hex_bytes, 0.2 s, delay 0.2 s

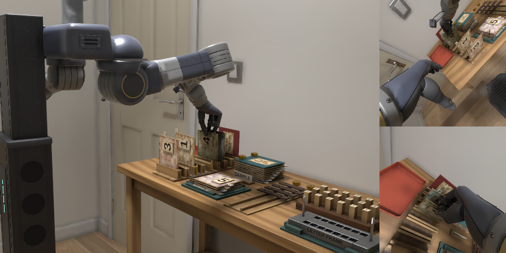R 75 308 1588, 0 100 0, 77 0 64, 0, tips 15 41 123, 25 53 125, 3 53 125, -9 35 65, -21 41 53. L -267 184 1586, -10 99 -7, -92 -12 -37, 96, tips 15 12 123, 21 -106 124, 4 -106 125, -13 -107 122, -28 -104 102. Base. Camera 443, 0 18 98, 100 -2 0

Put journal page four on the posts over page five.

8028006F9800800800FFF8008008008008008008008008008008008008008008007FD7FA801800800800000800800800800800800800800800800800800800800800800800800
